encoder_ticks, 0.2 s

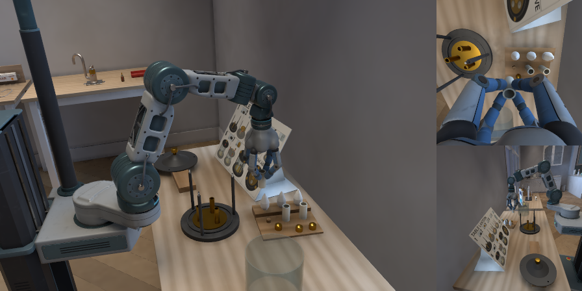R joints 37 -53 18 95 0 66 62, 571 12 201, 1 0 -100, 70 -71 0, 20, tips 0 -19 156, 19 0 156, 0 19 156, -20 0 156. Torso joints 592. Base. Camera 307 -974 785, 12 90 -43, 99 -15 -5
2465,1442,2251,3132,2051,2804,2749,20,0,-19,156,19,0,156,0,19,156,-20,0,156,592,0,0,2048

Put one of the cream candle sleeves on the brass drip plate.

2504,1358,2165,3167,2050,2861,2780,5,0,-12,153,8,0,151,0,8,150,-8,0,151,591,0,0,2048
